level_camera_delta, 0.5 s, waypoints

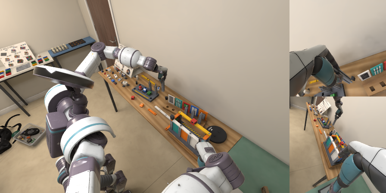R 183 722 295, 0 100 0, 13 0 99, 119, tips 21 -14 152, 30 130 154, 6 130 154. L 69 786 1020, 2 100 3, -63 4 -78, 5, tips 21 -39 153, 24 -73 155, 9 -56 78. Camera 1065, -7 68 73, 99 11 0

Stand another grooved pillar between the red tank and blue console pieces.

R500499500500500500500t500500500i500500500m500500500 L382473651500502500495t501488496i502512496m500500500
